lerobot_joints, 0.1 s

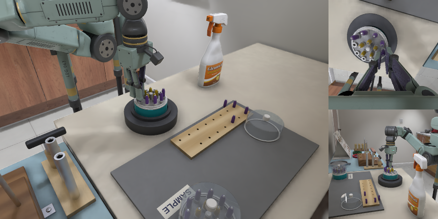R joints 62 113 -64 129 -56 94 44, 539 61 116, 1 1 -100, 49 -87 0, 9. Torso joints 617. Base. Camera 1065 -94 456, -73 34 -60, 40 92 2
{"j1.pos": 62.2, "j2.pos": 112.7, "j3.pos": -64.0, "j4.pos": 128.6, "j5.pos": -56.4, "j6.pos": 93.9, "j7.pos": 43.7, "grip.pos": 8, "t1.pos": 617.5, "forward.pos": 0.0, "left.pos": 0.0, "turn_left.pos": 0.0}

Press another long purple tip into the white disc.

{"j1.pos": 62.1, "j2.pos": 113.1, "j3.pos": -64.0, "j4.pos": 128.6, "j5.pos": -56.3, "j6.pos": 94.1, "j7.pos": 43.8, "grip.pos": 16, "t1.pos": 617.1, "forward.pos": 0.0, "left.pos": 0.0, "turn_left.pos": 0.0}
